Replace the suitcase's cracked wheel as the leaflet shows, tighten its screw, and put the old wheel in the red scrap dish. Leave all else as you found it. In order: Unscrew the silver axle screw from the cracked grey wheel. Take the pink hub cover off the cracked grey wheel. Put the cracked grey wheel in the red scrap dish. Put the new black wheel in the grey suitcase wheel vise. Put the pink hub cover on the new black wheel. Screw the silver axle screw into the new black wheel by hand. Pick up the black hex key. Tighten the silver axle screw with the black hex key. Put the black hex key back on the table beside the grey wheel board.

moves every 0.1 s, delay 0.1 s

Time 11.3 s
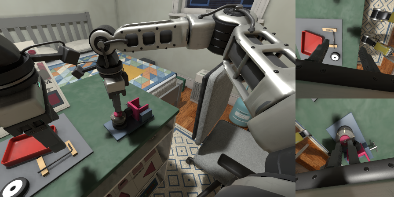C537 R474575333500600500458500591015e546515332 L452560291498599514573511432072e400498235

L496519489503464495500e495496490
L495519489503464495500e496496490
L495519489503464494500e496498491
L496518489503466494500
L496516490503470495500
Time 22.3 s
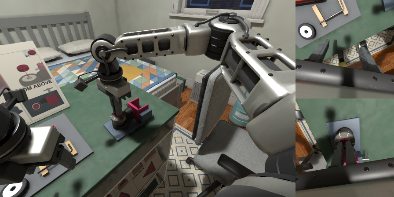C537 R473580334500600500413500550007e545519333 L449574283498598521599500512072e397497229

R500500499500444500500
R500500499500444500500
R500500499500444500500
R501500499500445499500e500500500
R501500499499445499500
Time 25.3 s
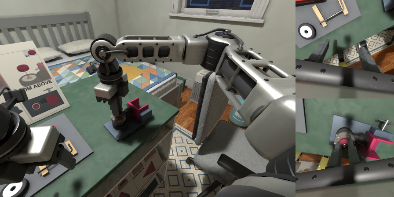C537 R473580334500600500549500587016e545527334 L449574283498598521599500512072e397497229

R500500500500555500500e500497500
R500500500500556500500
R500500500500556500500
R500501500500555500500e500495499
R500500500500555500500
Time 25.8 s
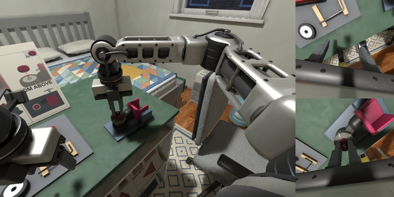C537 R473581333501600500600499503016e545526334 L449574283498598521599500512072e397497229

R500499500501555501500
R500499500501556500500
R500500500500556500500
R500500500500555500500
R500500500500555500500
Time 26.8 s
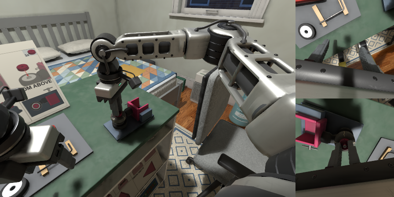C537 R473580334501600500446500416016e545522334 L449573283498598521599500512072e396497229

R500500500500556500500
R500500500500555500500e500493499
R500500500500555500500
R500500500500556500500
R500500500500556500500
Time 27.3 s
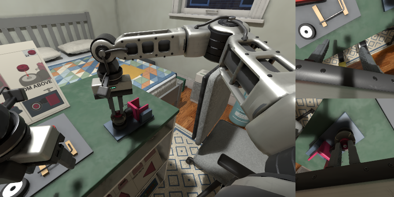C537 R473580333500600500400500494016e545520334 L449574283498598521599500512072e397497229

R500500500501555500500
R500500500501555500500
R500500500500555500500
R500500500500555500500e499494499
R500500500500552500500
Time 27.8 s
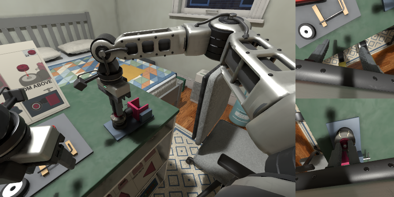C537 R473580334500600500444500583016e545519333 L449574283498598521599500512072e397497229

R500500500500533500500
R500500500500512500500
hold
hold
R500500500500499500484
hold
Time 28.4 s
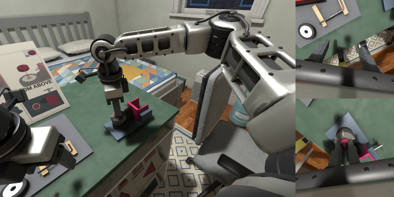C537 R473580334501600500470500595016e545518333 L449574283498598521599500512072e397497229

hold
hold
R500500500500497500500
R500500500500477500500
R500500500500456500500
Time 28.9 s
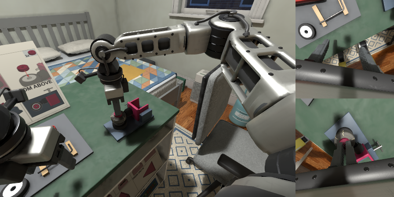C537 R473580334500600500457500590007e545518333 L449574283498598521599500512072e397497229

R500500500499447500500
R500500500499445500500
R500500499500445500500e500501500
R500500499500445500500
R500500499500444500500
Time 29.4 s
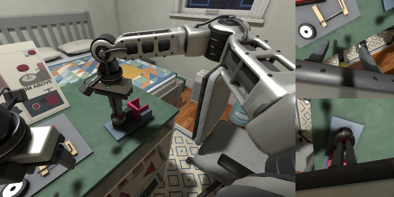C537 R473580334500600500400500500007e545520333 L449574283498598521599500512072e397497229

R500500499500444500500
R501500499500444500500
R501500499499445500500
R501500499499445499500e500500500
R501500499500444499500
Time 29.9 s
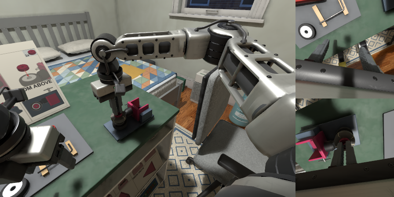C537 R473580334500600500449500414007e545522334 L449574283498598521599500512072e397497229

R501500500500444500500
R501500500499445500500
R501500500500445499500
R501500500500444499500
R501500500500444500500
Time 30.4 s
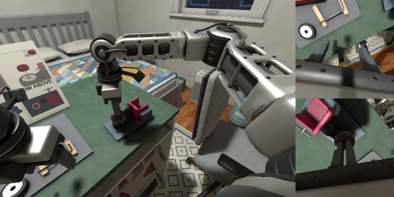C537 R473580333500600500548500412007e545524334 L449574283498598521599500512072e397497229

R501500500500445500500e501500500
R501500500500445500500
R501501501500445499500
R501501501500445499500
R501501501500444499500
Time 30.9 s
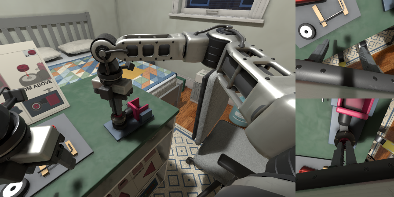C537 R473580333500600500599500486007e545526334 L449574283498598521599500512072e397497229

R501501501500444500500
R501501501500445500500e500500500
R500501501500445500500
R500501501500444499500
R500501501500444500500
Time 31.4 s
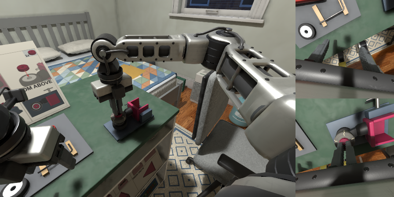C537 R473580333500600500554500584007e545527334 L449574283498598521599500512072e396497229

R500501501500449500515
R500501500500468500509
R500500500500488500500
hold
R500500500500504500500
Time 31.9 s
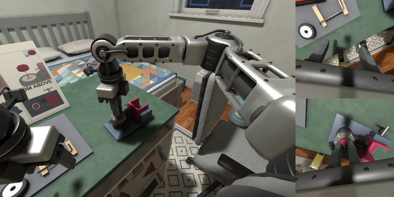C537 R474580334500600500517500598016e545528335 L449574283498598521599500512072e397497229

R499500500500523500500
R499500500500544500500e500496500
R500500500501554500500
R500500500501555500500
R500501500500555500500
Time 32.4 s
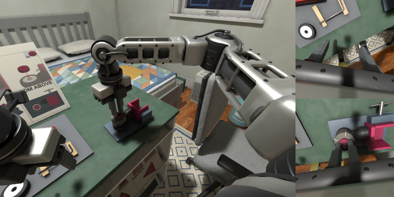C537 R473581334500600500585499552016e545528334 L449575283498598521599500512072e396498229

R500500500500555500500e500495499
R500500500500556500500
R500499500500556501500
R500499500500555501500
R500500500500555500500
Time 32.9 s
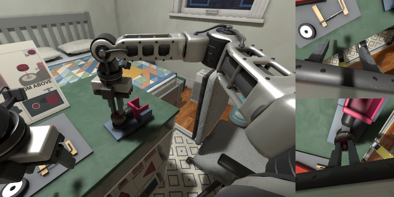C537 R473580334500600500593500463016e545525334 L449573283498598521599500512072e397497229

R500500500500556500500
R500500500500556500500e500494499
R500500500500555500500
R500500500500555500500
R500500500500556500500
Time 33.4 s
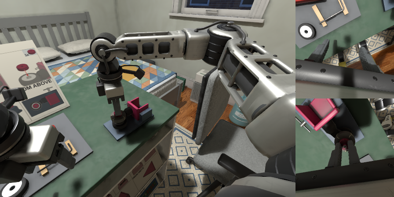C537 R473580334500600500515500401016e545523334 L449573283498598521599500512072e397497229

R500500500500556500500
R500500500500555500500
R500500500500555500500
R501500500500556500500e500493499
R500500500500556500500
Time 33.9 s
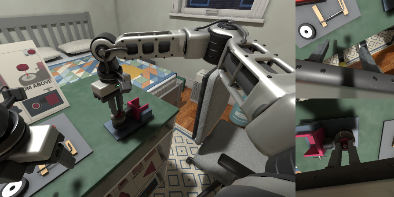C537 R473580334500600500416500445016e545522334 L449573283498598521599500513072e397497229

R500500499501555500500
R500500500500555500500
R500500500500555500500
R500500500500556500500
R500500500500556500500
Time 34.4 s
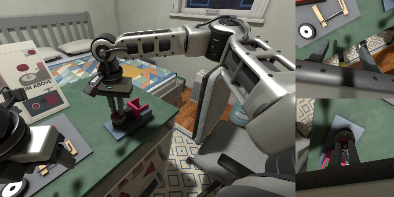C537 R473580333500600500406500534016e545520333 L449573283498598521599500512072e397497229

R500500500500555500500
R500500500500555500500e498493499
R500500500500552500500
R500500500500533500500
hold
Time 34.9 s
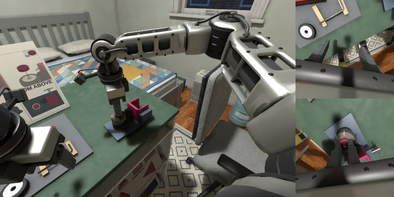C537 R473581333500600500468500595016e545518333 L449574283498598521599500512072e397497229

hold
R500500500500500500500
hold
hold
R500500500500500500484
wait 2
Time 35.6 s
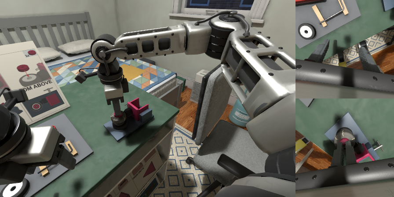C537 R473581333500600500470500595007e545518333 L449574283498598521599500512072e397497229

hold
R500500500500496500500
R500500500500477500500
R500500500500456500500
R500500500500446500500
R500500500500445500500
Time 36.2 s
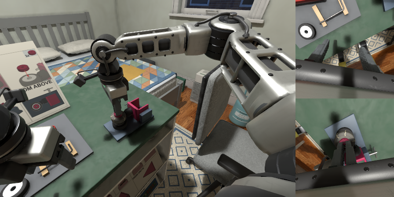C537 R473581334500600500432500573007e545520333 L449574283498598521599500512072e397497229

R500500500500445499500e500501500
R500500500500445499500
R500500500500445500500
R500500500499444500500
R501500499500444500500
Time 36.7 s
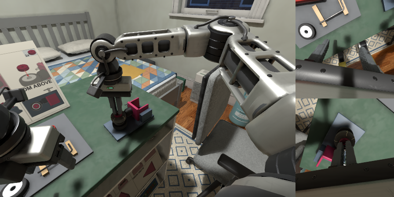C537 R473580334500600500405500469007e545522334 L449574283498598521599500512072e397497229

R501500500500445500500
R501500500500445500500e500500500
R501500500500444499500
R501500500500444499500
R501500500500445500500
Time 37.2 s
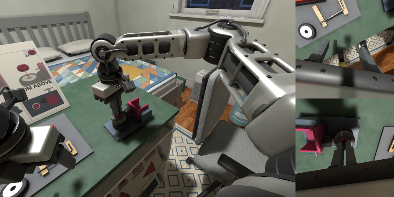C537 R473580334500600500468500405007e545523334 L449574283498598521599500512072e397497229

R501500500500445500500
R501500500500445499500
R501500500500444499500
R501500500500444499500e500500500
R501500500500445500500
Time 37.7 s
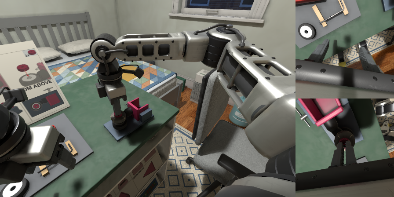C537 R473580333500600500573500431007e545525334 L449574283498598521599500512072e397497229

R501500501500445499500
R501500501500444499500
R501500501500444499500
R501500501500445500500
R501500501500445500500e500500500
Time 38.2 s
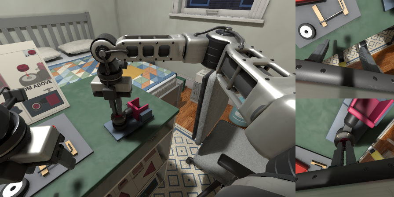C537 R473580333500600500596500527007e546527334 L449574283498598521599500512072e397497229

R500500501500445499500
R500500501500445499500
R500500501500444500500
R500500500500448500515
R500501500500468500509
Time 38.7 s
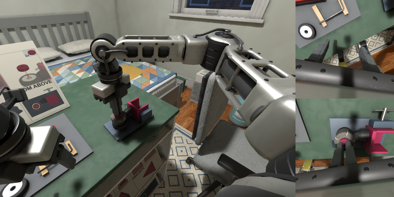C537 R473580334500600500528500596018e545528335 L449574283498598521599500512072e397497229

R500501500500488500500
hold
R500500500500504500500
R500500500500523500500e500496500
R500500500500544500500
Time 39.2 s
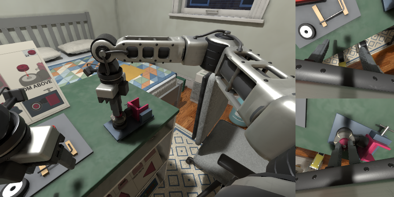C537 R473581333500600500523500597016e545528335 L449574283498598521599500512072e397497229

R500499500500554500500
R500500500500555500500
R500500500501556500500
R500500500501556500500e500494499
R500500500500555500500
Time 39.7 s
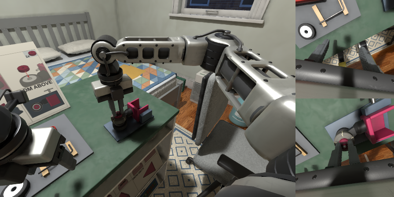C537 R473581333501600500594499533016e545527334 L449574283498598521599500512072e397498229

R500499500500555501500
R500500500500556500500
R500500500500556500500
R500500500500555500500
R500500500500555500500e500494499
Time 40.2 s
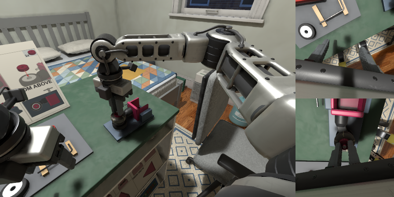C537 R473580334501600500570500428016e545525334 L449574283498598521599500512072e397497229

R500500500500556500500
R499500500501556500500
R500500500501555500500
R500500500500555500500
R500500500500555501500
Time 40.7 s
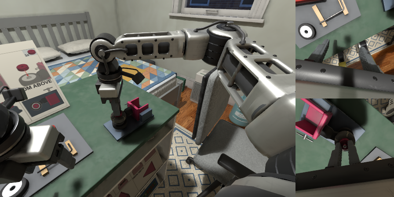C537 R473580334501600500474500403016e545523334 L449573283498598521599500512072e397497229

R500500500500556500500
R501500500500556500500e500493499
R500500500500555500500
R500500500500555500500
R500500500500556500500
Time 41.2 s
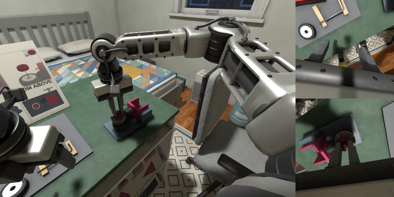C537 R473580334500600500407500463016e545521334 L449573283498598521599500512072e397497229

R500500500500556500500
R500500500500555500500
R500500500500555500500
R500500500500555500500e498494499
R500500500500555500500
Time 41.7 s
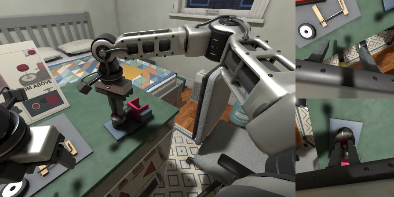C537 R473580334500600500428500569016e545519333 L449574283498598521599500512072e397497229

R500500500500552500500
R500500500500533500500
R500499500500512500500
hold
R500500500
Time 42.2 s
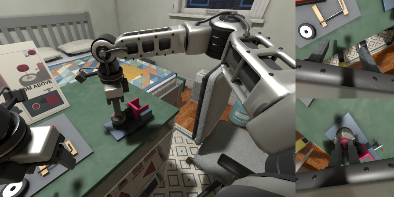C537 R473580334500600500470500595016e545518333 L449574283498598521599500512072e397497229

R500500500500500500484
hold
hold
hold
R500500500500496500500
R500500500500477500500
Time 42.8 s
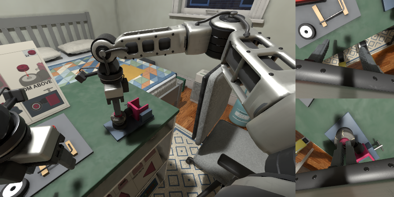C537 R473580334500600500470500595007e545518333 L449574283498598521599500512072e397497229

R500500500500456500500
R500500500500446500500
R500500500500445500500e499501500
R500500499500445500500
R500500499500445500500
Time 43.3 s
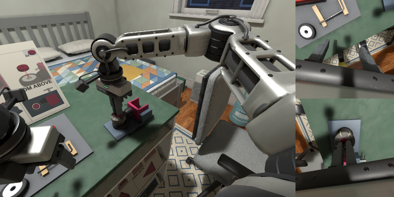C537 R473580334500600500409500541007e545520333 L449574283498598521599500512072e397497229

R500500499500444500500
R500500499500444499500
R501500499500444499500
R501500499500445500500
R501500499499445500500e501500500
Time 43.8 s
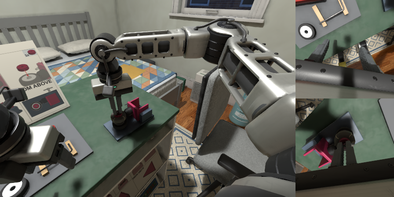C537 R473580334500600501425500434007e545523334 L449573283498598521599500512072e397497229

R501500499499444499500
R501501500500444499500
R501501500500445500500
R501501500500445500500
R502501500500444500500
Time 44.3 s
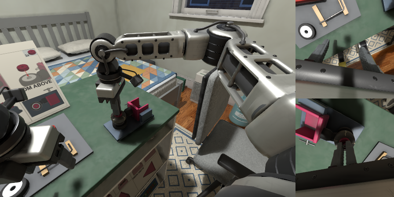C537 R473580334500600500508500400007e545524334 L449573283498598521599500512072e397497229

R502501500500444499500
R501501500500445499500e499500500
R501501501500445499500
R501501501500445499500
R501501501500445499500
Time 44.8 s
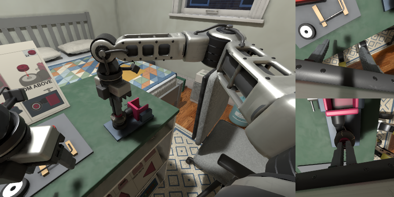C537 R473580333500600500594500466007e545526334 L449574283498598521599500512072e397497229

R501501501500444500500
R501501501500444500500
R501501501500445500500e500500500
R500501501500445499500
R500501501500445499500
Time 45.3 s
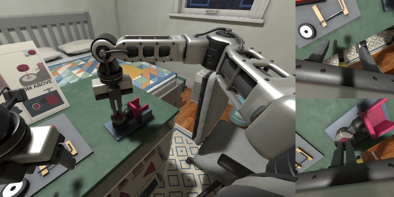C537 R473580333500600500577500563007e545527334 L449574283498598521599500512072e397497229

R500501501500444500500
R500501501500448500514
R500501501500468500509
R500501500500488500500
hold
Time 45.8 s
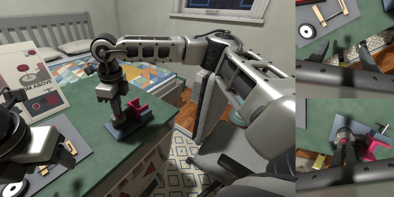C537 R473580333500600500517500598007e545528335 L449574283498598521599500512072e397497229

hold
hold
R499500500500504500500
R500500500500523500500
R500500500500543500500e501496500
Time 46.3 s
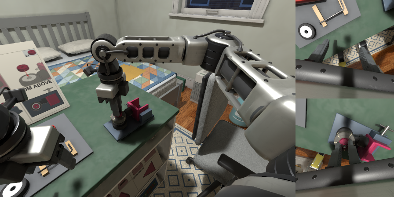C537 R473580333501600500531500595016e545528335 L449574283498598521599500512072e397497229

R500500500501552500500
R500499500501554500500
R500500500500554500500
R500500500500554500500e501495499
R500500500500554500500
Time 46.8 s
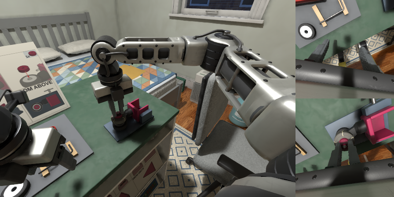C537 R473581333501600500593499536016e545527334 L449575283498598521599500512072e397498229

R500499500500554501500
R500500500500554501500
R500500500500554500500
R500500500500554500500
R500500500500554500500
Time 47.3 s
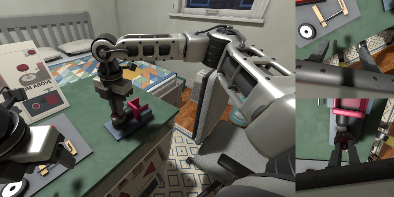C537 R473580333500600500574500432016e546525334 L449573283498598521599500512072e397497229

R500500500500554500500e499494499
R500500500500554500500
R500500500500554500500
R500500500500554500500
R500500500500554500500
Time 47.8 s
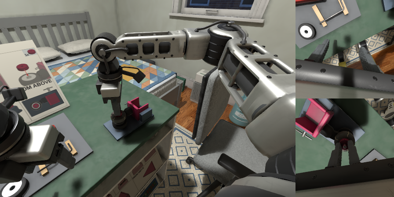C537 R473580333500600500492500400016e545523334 L449573283498598521599500512072e397497229

R500500500500554500500
R500500500500554500500
R500500500500554500500e499493499
R500500500500553500500
R500500500501550500500
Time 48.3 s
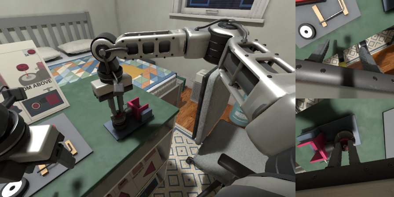C537 R473580333500600500411500454016e545521334 L449573283498598521599500513072e397497229

R500500500500532499500
hold
R500500500500502500500
hold
hold
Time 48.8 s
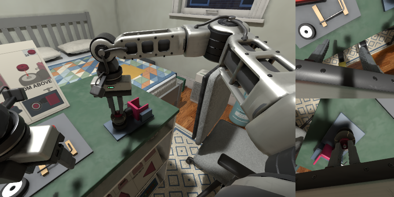C537 R473580333500600500400500491016e545521333 L449573283498598521599500512072e397497229

R500500500500499500484
hold
hold
hold
R500500501500497500500
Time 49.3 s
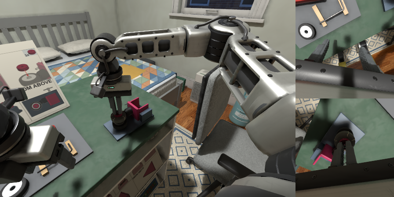C537 R473580333500600500401500490007e545521334 L449573283498598521599500512072e397497229

R500500500500478500500
R500500500500457500500
R500500500500448500500
R500500500500447500500
R500500500500446500500
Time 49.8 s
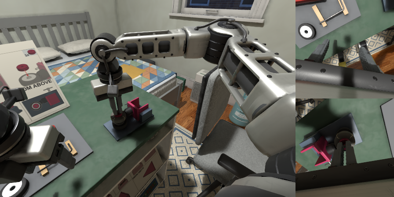C537 R473580333500600500432500427007e545523334 L449573283498598521599500512072e397497229

R500500500500446500500e500499500
R500500500500446500500
R500500500500446500500
R500500500500446500500
R500500500500446500500
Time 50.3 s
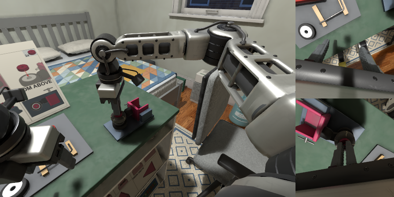C537 R473580333500600500526500403007e545524334 L449574283498598521599500512072e397497229

R500500500500446500500
R500500500500446500500
R500500500500446499500
R500500500500446499500e499500500
R500500500500446500500
